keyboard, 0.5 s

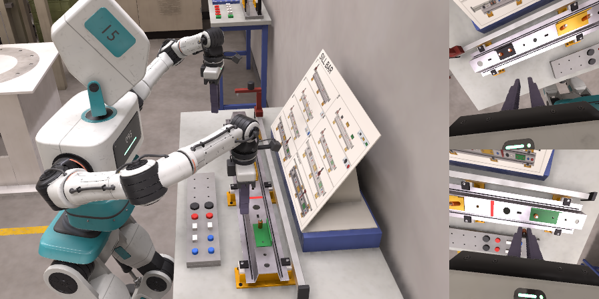R 31 840 985, -1 100 0, 6 0 -100, 12. L -54 769 1452, 0 100 0, -17 0 -98, 22. Base. Camera 982, -2 55 84, 100 3 0

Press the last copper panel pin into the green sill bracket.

R> d41 r9 s73 x12
